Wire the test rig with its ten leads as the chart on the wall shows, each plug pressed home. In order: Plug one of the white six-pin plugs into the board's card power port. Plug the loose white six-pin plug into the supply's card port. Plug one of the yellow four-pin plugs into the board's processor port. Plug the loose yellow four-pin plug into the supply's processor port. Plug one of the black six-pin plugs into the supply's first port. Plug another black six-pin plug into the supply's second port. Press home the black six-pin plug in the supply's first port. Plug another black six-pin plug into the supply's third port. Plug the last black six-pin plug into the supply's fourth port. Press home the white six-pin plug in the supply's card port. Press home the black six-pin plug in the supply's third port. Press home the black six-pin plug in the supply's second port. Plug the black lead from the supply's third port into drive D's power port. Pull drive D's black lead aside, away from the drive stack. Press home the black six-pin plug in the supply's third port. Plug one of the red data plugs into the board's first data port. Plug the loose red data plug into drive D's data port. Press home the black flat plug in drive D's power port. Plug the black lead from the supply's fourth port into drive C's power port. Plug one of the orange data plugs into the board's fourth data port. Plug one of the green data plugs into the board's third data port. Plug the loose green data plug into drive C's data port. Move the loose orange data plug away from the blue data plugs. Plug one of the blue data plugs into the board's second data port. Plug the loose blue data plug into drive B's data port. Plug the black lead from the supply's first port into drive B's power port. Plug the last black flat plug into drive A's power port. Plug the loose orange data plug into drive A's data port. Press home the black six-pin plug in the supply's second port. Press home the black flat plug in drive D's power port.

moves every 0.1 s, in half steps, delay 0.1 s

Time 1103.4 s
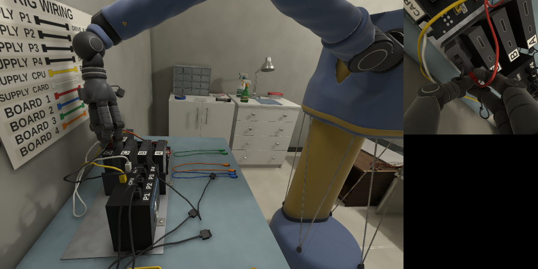C524 R431563375517595475582472450000t500495674i515513679m485502676e524440406

R501510501
hold
R503512503
hold
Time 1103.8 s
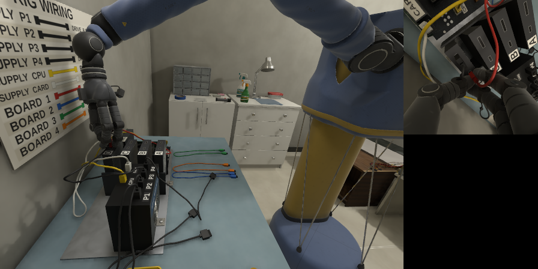C524 R431563375517595475582472450000t500495674i515513679m485502676e523440406

hold
R503506503
R503502503
R503498503
R503496503
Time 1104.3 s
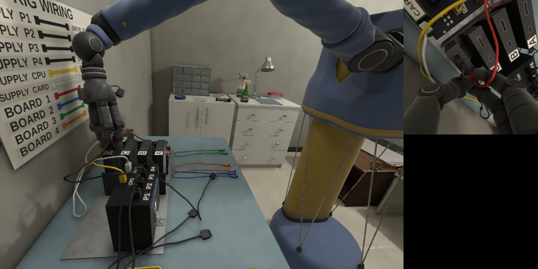C524 R431563375517595475582472450000t500495674i515513679m485502676e523440406

R504496501
hold
R503496503
hold
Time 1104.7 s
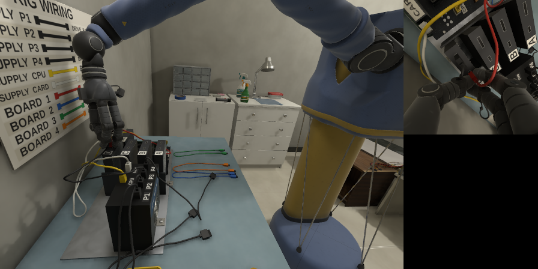C524 R431563375517595475582472449000t500495675i515513679m485502676e524439406

hold
hold
R500496503499504496500t500519489i500477489m500486493
R499496504497506491500t500514493i500481492m500490495
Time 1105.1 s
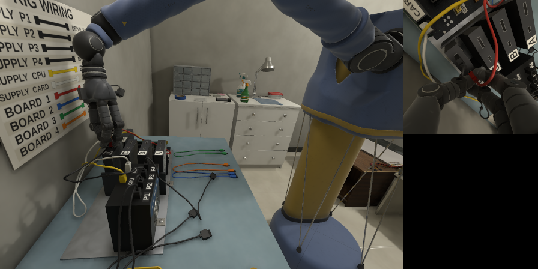C524 R431563375517595475581472449000t500495675i515513679m485502676e524439406

R500500506t500513494i500482493m500491496
R503500503t500516491i500480491m500489494
R504502501499500499500t500519489i500477490m500487493
Rt500522487i500475488m500484491
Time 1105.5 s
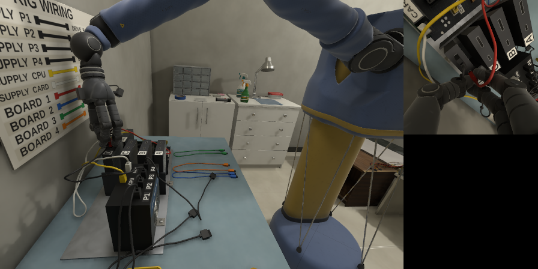C524 R430563375520594473579468448000t500494675i515513679m485503676e522442410

R503504503t500524486i500473487m500483491
Rt500525485i500472486m500482490
hold
hold
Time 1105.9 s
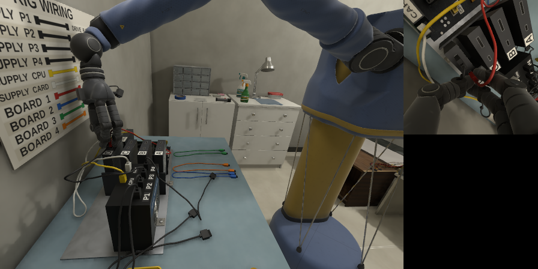C524 R430563376521594473579467448000t500495674i515513679m485502676e521443412

R503500503
R503496503
R504492501
R504490501
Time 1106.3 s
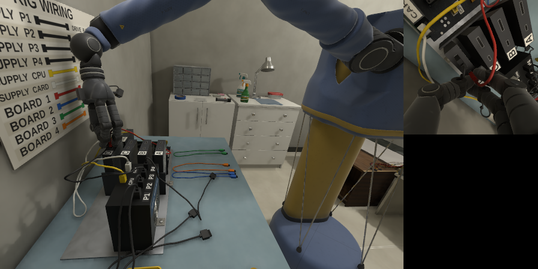C524 R430563376521594473579467448000t500495675i515513679m485502676e521443412

hold
Rt500520489i500476489m500485493
Rt500515492i500480491m500490495
Rt500510495i500484494m500494497
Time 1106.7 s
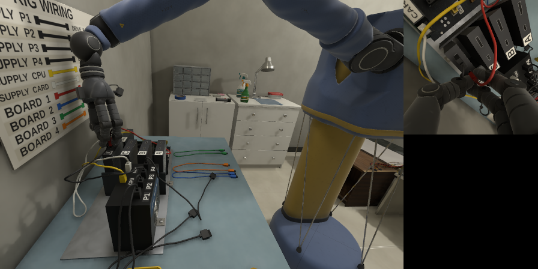C524 R430562376521594473579467448000t500495675i515513679m485502676e521442412

Ri500485494
hold
R503498503503498497500
R503500503
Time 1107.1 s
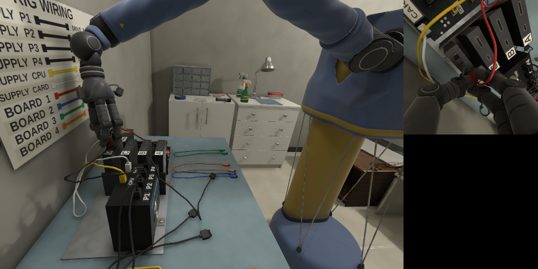C524 R430562376521594473579467448000t500494675i515513680m485503676e521442412

hold
hold
Rt500513494i500482493m500491496
R504498501t500511495i500484494m500493497
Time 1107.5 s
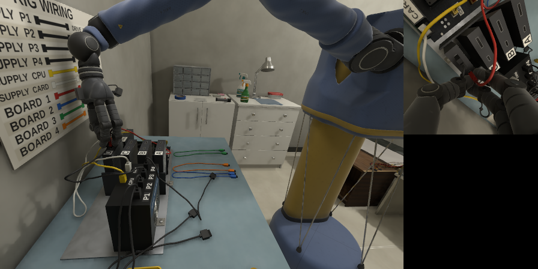C524 R430563376522594474579467448000t500494675i515513680m485503676e521443413

R504500501
Rt500512494i500483493m500492496
R503502503499500499500t500515493i500481492m500490495
Rt500518490i500479490m500488493
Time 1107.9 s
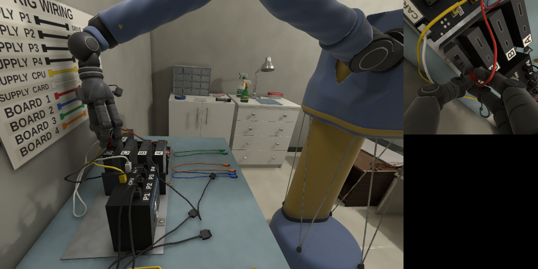C524 R430563376522594474579467448000t500494675i515513680m485503677e521443412

R503504503t500520489i500476489m500485493
R504504501t500523486i500474487m500483491
R504504501t500525485i500472486m500482490
Rm500482490
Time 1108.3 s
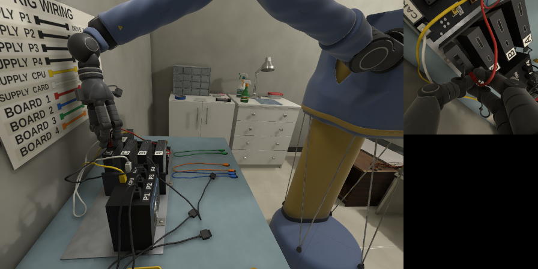C524 R430563375523594474579466448000t500495674i515513679m485502676e520444414

hold
hold
R503498503
R504494501
R506490503
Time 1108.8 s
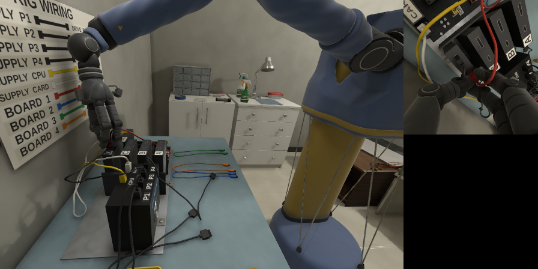C524 R430563375523594474579466448000t500495674i515513679m485502676e520444414

R507486504
Rt500520489i500476489m500486493
Rt500515492i500480491m500490495
R504496501t500510495i500485493m500494497
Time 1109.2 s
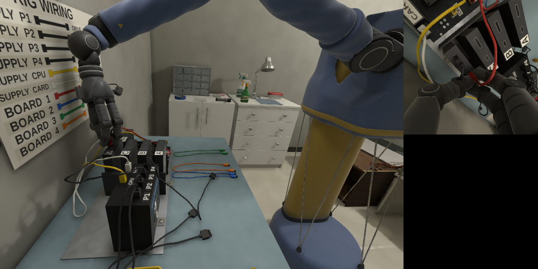C524 R431562376523594474579466448000t500495674i515513680m485502676e521443413

hold
R507496502i500485494
R524496505
R542496506
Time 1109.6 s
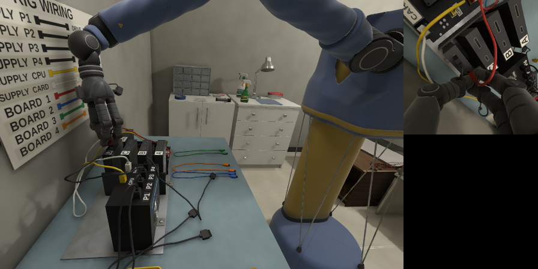C524 R431562376523594474579466448000t500494675i515513679m485503676e521442413

R552494505
R552494505
R551496506500498497500
R551498506t500514494i500482493m500491496
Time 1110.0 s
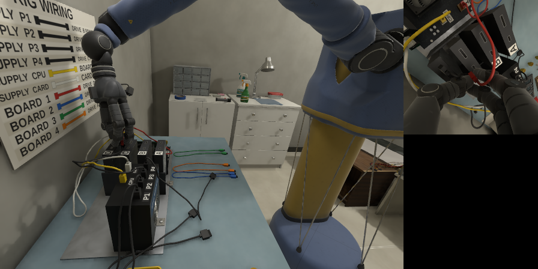C524 R440561376522594473579467448000t500494675i515513680m485503676e527433404

R549498508t500516492i500480491m500489495e512494475
R548496506t500519489i500477489m500487493e512496475
R541500505t500518490i500478490
R530500505t500513494i500482493m500492496
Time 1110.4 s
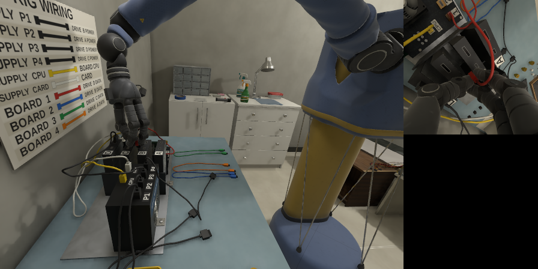C524 R451562377523594473579466449000t500495675i515513680m485502676e532427397

R516500504t500510495i500485493m500494497
hold
hold
R503496503
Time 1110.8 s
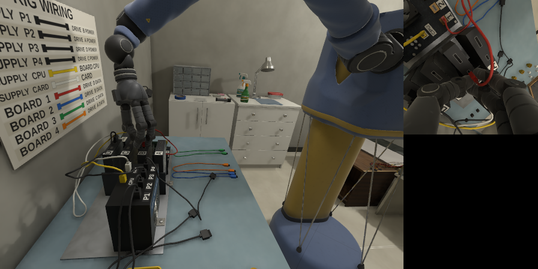C524 R454562378524594474579466449000t500494675i515513680m485503676e534426394

hold
hold
R501496501501498501500
R501498501503496503500
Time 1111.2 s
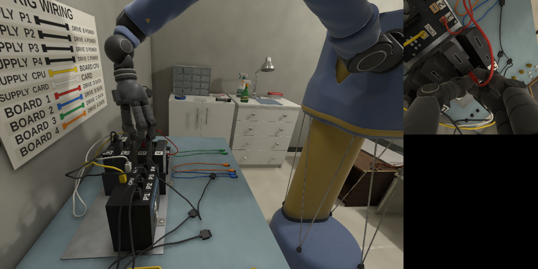C524 R454562378524593474579466449000t500494675i515513679m485503676e534426394

hold
R503500503
hold
R501500504
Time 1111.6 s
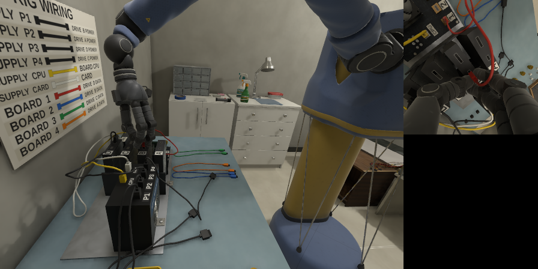C524 R454563377523594475580467450000t500494675i515513679m485503676e534426393

R503502503
R503502500
R503502500t500513494i500482493m500491496
R503502503t500516492i500480492m500489495
